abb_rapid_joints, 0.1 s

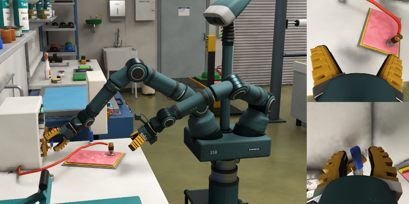R joints 76 33 -20 89 143 25 -45, 94 -891 89, 17 -83 -53, 1 54 -84, 44. L joints -48 79 32 69 -18 15 147, 276 -541 124, -15 -78 -61, -98 19 0, 87. Torso joints 116. Camera 1964 -778 717, -95 19 -23, 20 98 0
T_ROB_R: MoveAbsJ [75.9,32.7,-20.2,89.4,142.9,25.2,-45.0], vmax, fine, tool0;
T_ROB_R: g_MoveTo 43.7;
T_ROB_L: MoveAbsJ [-47.8,79.4,32.3,68.8,-18.1,14.9,146.6], vmax, fine, tool0;
T_ROB_L: g_MoveTo 87.2;
Set_torso [115.9];

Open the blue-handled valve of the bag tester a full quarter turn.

T_ROB_R: MoveAbsJ [75.9,33.3,-20.2,88.6,142.9,25.1,-44.8], vmax, fine, tool0;
T_ROB_R: g_MoveTo 42.3;
